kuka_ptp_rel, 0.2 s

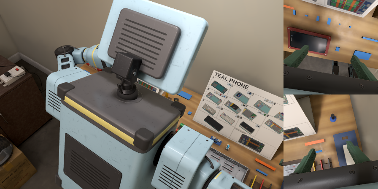R joints 90 102 -84 105 87 -49 5, 403 -596 136, 44 -1 -90, 0 -100 1, 80. L joints 88 58 -69 134 82 -99 73, 354 239 156, 0 0 -100, 0 -100 0, 110. Torso joints 452. Base. Camera -297 -339 1075, 54 40 -75, 58 -81 -1

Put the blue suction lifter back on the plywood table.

END
